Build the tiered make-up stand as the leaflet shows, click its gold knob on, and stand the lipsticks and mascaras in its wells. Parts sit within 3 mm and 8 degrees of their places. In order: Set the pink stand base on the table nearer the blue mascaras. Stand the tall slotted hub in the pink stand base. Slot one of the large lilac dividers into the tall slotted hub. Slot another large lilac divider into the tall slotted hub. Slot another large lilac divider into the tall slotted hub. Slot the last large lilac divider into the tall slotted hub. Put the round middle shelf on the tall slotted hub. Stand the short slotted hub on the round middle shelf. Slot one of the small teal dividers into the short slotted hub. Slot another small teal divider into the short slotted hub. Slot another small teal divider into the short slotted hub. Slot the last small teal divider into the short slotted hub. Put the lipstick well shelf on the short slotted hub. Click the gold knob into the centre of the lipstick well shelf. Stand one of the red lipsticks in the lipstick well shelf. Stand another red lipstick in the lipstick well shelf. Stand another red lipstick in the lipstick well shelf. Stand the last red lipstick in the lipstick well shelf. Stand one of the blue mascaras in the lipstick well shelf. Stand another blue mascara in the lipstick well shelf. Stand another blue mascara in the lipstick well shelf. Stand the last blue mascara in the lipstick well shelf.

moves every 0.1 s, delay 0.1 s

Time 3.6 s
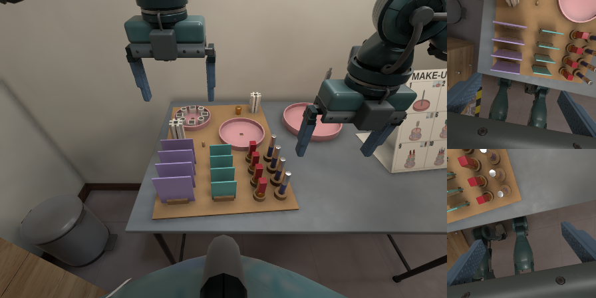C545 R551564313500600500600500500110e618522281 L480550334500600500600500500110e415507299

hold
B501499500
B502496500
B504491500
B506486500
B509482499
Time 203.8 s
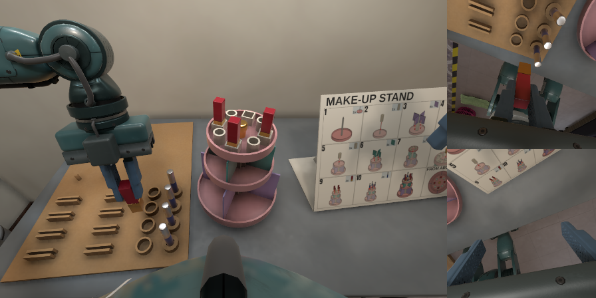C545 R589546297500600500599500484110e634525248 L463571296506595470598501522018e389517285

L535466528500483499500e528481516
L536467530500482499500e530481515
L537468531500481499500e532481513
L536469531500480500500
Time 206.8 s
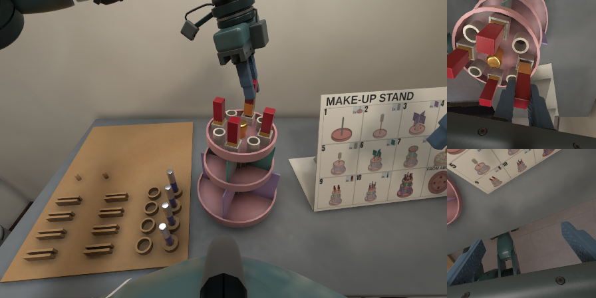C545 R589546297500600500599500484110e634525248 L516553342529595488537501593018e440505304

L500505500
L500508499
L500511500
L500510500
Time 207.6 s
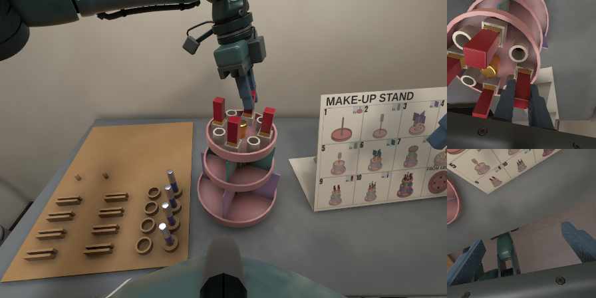C545 R589546297500600500599500484110e634525248 L516559342529595488537500593018e439508305

hold
hold
hold
L500501500500500500516
hold
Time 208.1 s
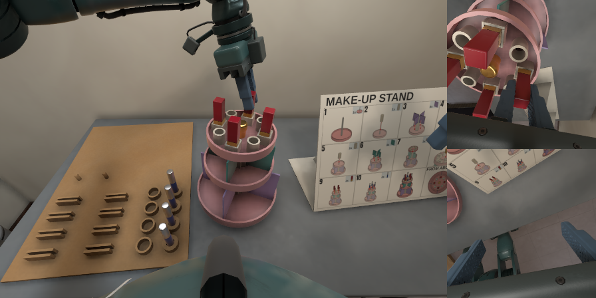C545 R589546297500600500599500484110e634525248 L516559342529595488537501593018e439507305

hold
hold
L500494500
L500484500
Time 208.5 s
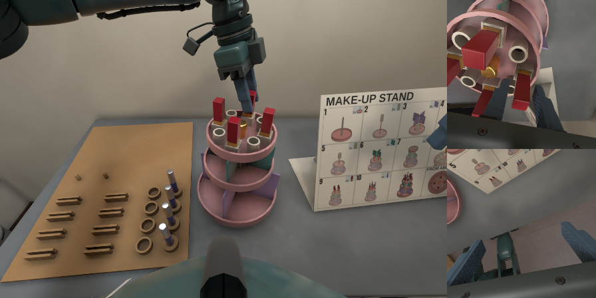C545 R589546297500600500599500484110e634525248 L516559342529595488537501593034e439507305

L499475501
L497469502500501500500
L490476507501502502500
L479493516502504503500
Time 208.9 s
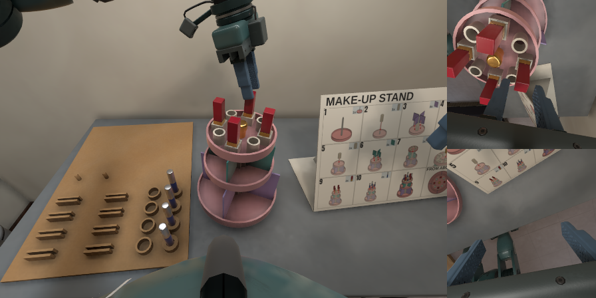C545 R589546297500600500599500484110e634525248 L515550343529595488537500593034e440504304

L468511522502505505500
L460521526502506506500
L458526519503507506500e483507502
L458530506503507507500
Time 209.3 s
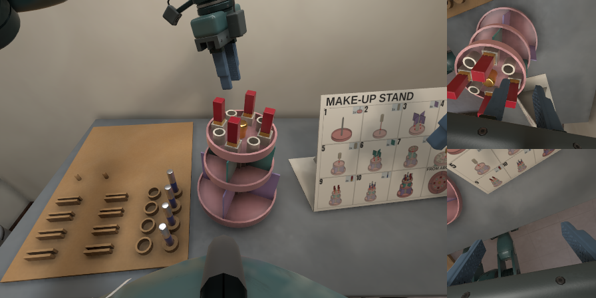C545 R589546297500600500599500484110e634525248 L503552351522597489544500590034e438506304

L459531491504507507500
L463532478504507506500
L467531469504507506500
L469530466503507506500
